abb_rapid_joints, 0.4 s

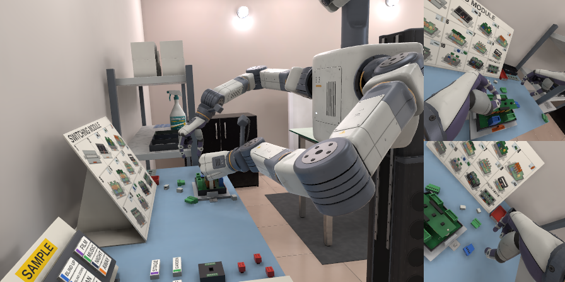R joints 112 72 -123 119 64 -46 43, 516 -297 99, 0 0 -100, 97 25 0, 28, tips 15 17 124, 15 77 126, 6 43 74, -10 40 66, -21 39 59. L joints 62 36 -92 121 -3 -38 147, 467 -92 104, 0 -92 -39, -100 -1 1, 1, tips 15 -36 124, 17 -58 126, 7 -45 63, -10 -43 56, -22 -41 51. Torso joints 636. Base. Camera 560 860 351, -11 -98 -18, -99 12 -6
T_ROB_R: MoveAbsJ [112.2,72.3,-123.5,119.4,64.3,-46.0,43.4], vmax, fine, tool0;
T_ROB_R: g_MoveTo 27.7;
T_ROB_R: Set_thumb [14.8,17.2,124.4];
T_ROB_R: Set_index [14.8,76.6,125.5];
T_ROB_R: Set_middle [6.3,43.2,74.2];
T_ROB_R: Set_ring [-9.9,39.9,65.9];
T_ROB_R: Set_little [-21.2,39.4,59.3];
T_ROB_L: MoveAbsJ [61.8,35.9,-91.8,120.6,-3.2,-37.9,147.5], vmax, fine, tool0;
T_ROB_L: g_MoveTo 0.6;
T_ROB_L: Set_thumb [15.0,-36.2,124.0];
T_ROB_L: Set_index [16.7,-58.4,125.5];
T_ROB_L: Set_middle [6.7,-45.3,62.7];
T_ROB_L: Set_ring [-10.5,-42.7,56.0];
T_ROB_L: Set_little [-21.8,-41.4,51.1];
Set_torso [635.5];
Set_base [0.0,0.0,0.0];

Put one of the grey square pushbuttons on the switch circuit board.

T_ROB_R: MoveAbsJ [112.1,72.2,-123.6,119.3,64.1,-45.9,43.4], vmax, fine, tool0;
T_ROB_R: g_MoveTo 28.0;
T_ROB_R: Set_thumb [14.9,17.3,124.4];
T_ROB_R: Set_index [14.8,76.3,125.5];
T_ROB_R: Set_middle [6.3,43.3,74.4];
T_ROB_R: Set_ring [-9.9,39.9,66.1];
T_ROB_R: Set_little [-20.9,39.4,59.3];
T_ROB_L: MoveAbsJ [56.8,35.7,-89.3,118.8,-6.8,-35.0,147.0], vmax, fine, tool0;
T_ROB_L: g_MoveTo 0.0;
T_ROB_L: Set_thumb [17.0,-44.2,122.0];
T_ROB_L: Set_index [16.3,-51.4,123.5];
T_ROB_L: Set_middle [6.7,-45.3,62.6];
T_ROB_L: Set_ring [-10.7,-43.0,55.7];
T_ROB_L: Set_little [-21.4,-41.4,51.1];
